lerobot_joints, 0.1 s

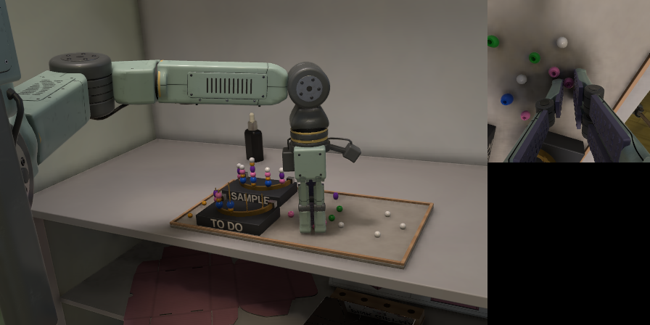R joints -19 95 95 94 86 84 6, 706 -254 25, 0 0 -100, -99 -17 0, 12. Torso joints 488. Base. Camera -147 -409 431, 90 29 -32, 28 -96 -8
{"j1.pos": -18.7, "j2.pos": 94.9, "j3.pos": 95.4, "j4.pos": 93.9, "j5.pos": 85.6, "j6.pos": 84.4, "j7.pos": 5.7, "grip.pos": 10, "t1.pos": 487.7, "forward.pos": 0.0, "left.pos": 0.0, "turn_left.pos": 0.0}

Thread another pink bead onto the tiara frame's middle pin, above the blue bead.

{"j1.pos": -19.0, "j2.pos": 95.4, "j3.pos": 94.9, "j4.pos": 94.2, "j5.pos": 85.0, "j6.pos": 84.9, "j7.pos": 5.7, "grip.pos": 8, "t1.pos": 487.8, "forward.pos": -0.1, "left.pos": 0.0, "turn_left.pos": 0.0}
